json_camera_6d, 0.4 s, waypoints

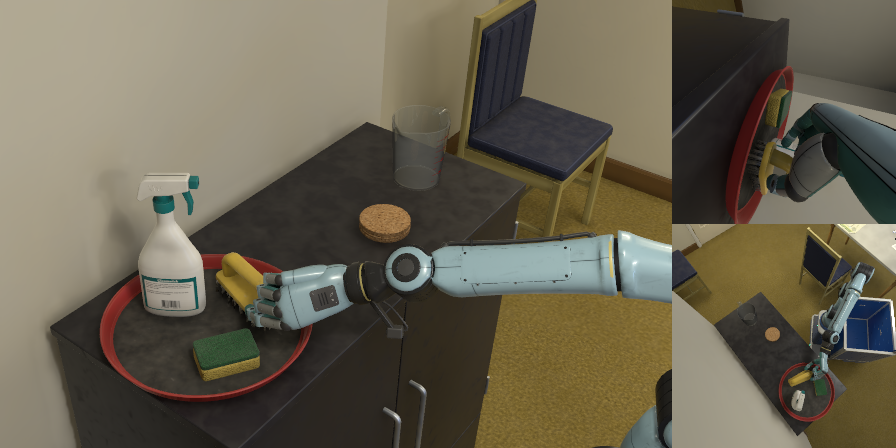R -109 128 1400, -60 -3 80, -75 36 -55, 32, tips 18 21 148, 18 90 150, 8 52 87, -12 49 76, -25 47 69. Camera 986, 2 -81 -59
{"arm": {"position": [-0.109, 0.128, 1.400], "rotation": [0.267, 0.933, 0.241, -0.753, 0.358, -0.552], "gripper": 0.032, "thumb": [0.018, 0.021, 0.148], "index": [0.018, 0.090, 0.150], "middle": [0.008, 0.052, 0.087], "ring": [-0.012, 0.049, 0.076], "little": [-0.025, 0.047, 0.069]}}

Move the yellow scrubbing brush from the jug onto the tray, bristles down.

{"arm": {"position": [-0.104, 0.123, 1.390], "rotation": [0.267, 0.933, 0.241, -0.753, 0.358, -0.552], "gripper": 0.032, "thumb": [0.018, 0.021, 0.148], "index": [0.018, 0.090, 0.150], "middle": [0.007, 0.051, 0.088], "ring": [-0.012, 0.048, 0.079], "little": [-0.025, 0.047, 0.070]}}
